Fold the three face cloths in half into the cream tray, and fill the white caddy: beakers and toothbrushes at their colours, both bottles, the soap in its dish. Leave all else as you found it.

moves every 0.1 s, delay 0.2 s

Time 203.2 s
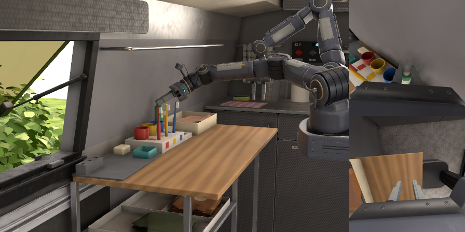C509 R596563786500600500594500465030e661460781 L482561738415550482478500598020e606522723

L501502499
hold
L501499499499500500500
hold
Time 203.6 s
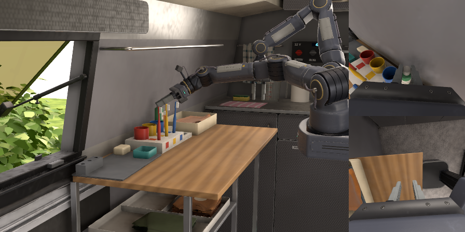C509 R596563786500600500594500465030e661460781 L482563739415550482478500598020e606523723

L500499498
hold
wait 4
L500502497
L500506497
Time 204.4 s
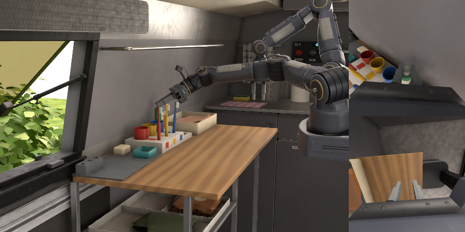C509 R596563786500600500594500465030e661460781 L482563739415550481478500598020e605523723

L501509498
L501509498
L501507498
L501505498500499500500
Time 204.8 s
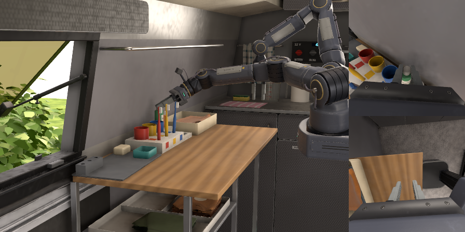C509 R596563786500600500594500465030e661460781 L482566738415550481479500598020e605525723

L501504498
L501503498500500500500
L501502498
L501501499
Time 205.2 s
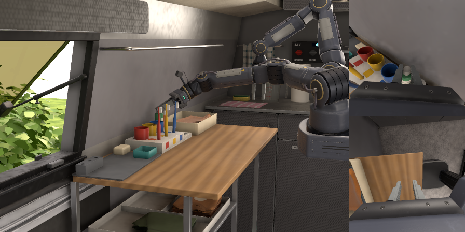C509 R596563786500600500594500465030e661460781 L482569738415550481478500598020e605527723

hold
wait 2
L500499499500500500512
hold
L501499498
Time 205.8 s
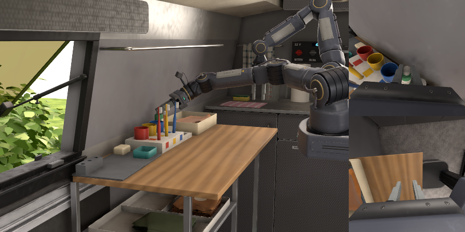C509 R596563786500600500594500465030e661460781 L482570738415550481478500598020e605528723

hold
hold
hold
hold
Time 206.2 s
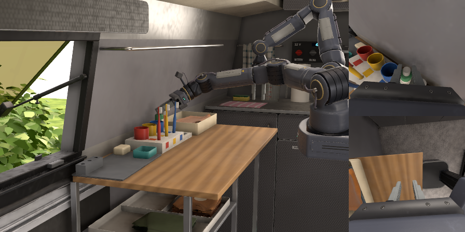C509 R596563786500600500594500465030e661460781 L482570738415550481478500598032e605527723

hold
L507494501
L514489502
L520485503e519494505
L524486504
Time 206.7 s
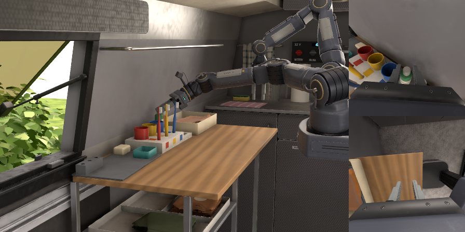C509 R596563786500600500594500465030e661460781 L483569738415550481478500598032e606527724

L532487507
L540488508
L543491506500500500500
L542494502500501500500
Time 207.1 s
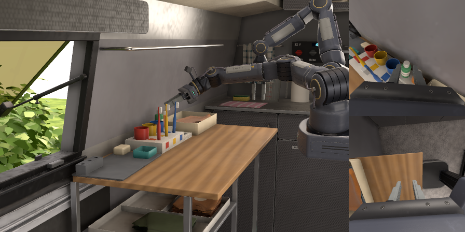C509 R596563786500600500594500465030e661460781 L494563741415550481478500598032e617524726

L535497494500503498500
L528500487500506497500
L522502480501508497500
L518502477501509497497
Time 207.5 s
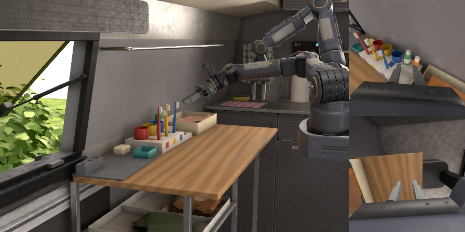C509 R596563786500600500594500465030e661460781 L510561743415550483480500598032e635519727

L513502476500508497500
L507503477500508497500
L501503476500507497500
L497503474500506497500
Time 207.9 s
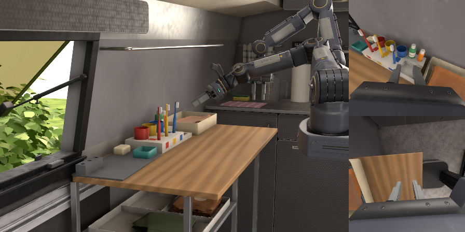C509 R596563786500600500594500466030e660460781 L520562733416554495494500600029e642505722

L494503472500505497500
L492504469500505497500
L491505466500505497497
L489505463500505497500
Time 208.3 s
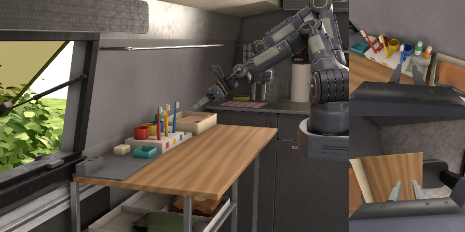C509 R596563786500600500594500465030e661461781 L518564722419558503503500600029e633488715

L489505462500506498500
L488505461499506498500
L488506461499505497500
L488506462500505497497
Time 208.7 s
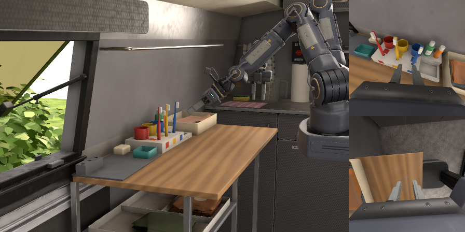C509 R596563786500600500594500465030e661460781 L514566707421561509512500599026e614474701

L488506463500506498500
L489507464500506498500
L489507466500505497500
L489508469500505497500
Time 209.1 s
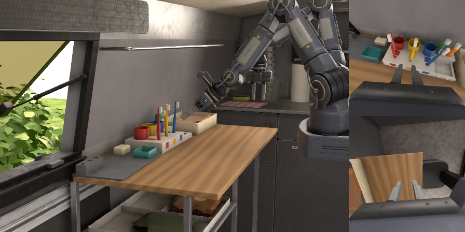C509 R596563786500600500594500465030e661460781 L508569691425564515520501598023e596466681

L487509472500504498500
L484511474500503498497
L479513476500502498500
L475514478500501498496
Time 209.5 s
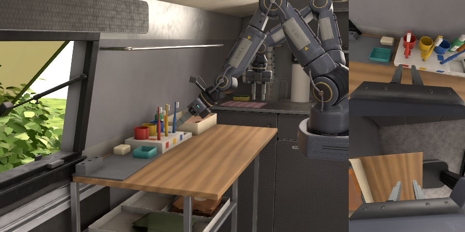C509 R596563786500600500594500465030e661460781 L503573677428567520527500596023e584466662

L473515481499502498500
L474515483
L479512487500502499500
L484509490500502498500
